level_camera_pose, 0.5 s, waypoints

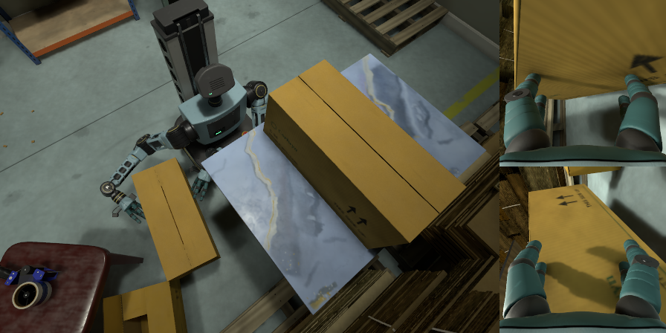R -498 1282 240, 78 31 -54, -15 94 31, 112, tips 19 -66 131, 19 66 131, -19 66 131, -19 -67 130. L -242 1279 361, -39 43 -81, -27 79 55, 112, tips 18 67 131, 19 -67 131, -19 -66 131, -19 66 131. Camera 1573, 3 93 37, 100 -3 0
R376821310578531446485594531112t500500500i500500500m500500500r500500500 L439820340461543419473579555112t500500500i500500500m500500500r500500500

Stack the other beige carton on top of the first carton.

R377819311579530446485594530112m500496502r500498500 L438817340460543419472579555103t504494502i500505502
